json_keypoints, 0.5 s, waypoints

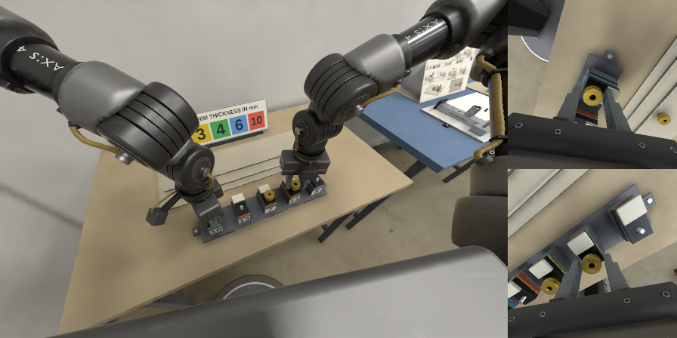R 382 -184 951, 0 1 -100, -14 -99 -1, 37. L 327 66 951, 0 0 -100, 91 41 0, 37. Base. Head -10 50. Camera 125 -14 1363, 63 -11 -77, -17 -99 0
{"right": {"points": [382.3, -185.0, 1071.1, 386.2, -156.4, 951.2, 378.3, -212.3, 950.9]}, "left": {"points": [327.1, 65.9, 1071.3, 353.1, 77.9, 951.4, 301.6, 54.6, 951.2]}, "base": [0.0, 0.0, 0.000], "head": [-0.173, 0.881]}

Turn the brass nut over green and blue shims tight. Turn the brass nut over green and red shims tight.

{"right": {"points": [382.1, -184.7, 1071.1, 383.5, -174.2, 951.2, 380.7, -194.0, 951.1]}, "left": {"points": [327.6, 66.1, 1071.4, 336.9, 70.5, 951.4, 318.7, 62.2, 951.4]}, "base": [0.0, 0.0, 0.001], "head": [-0.175, 0.881]}
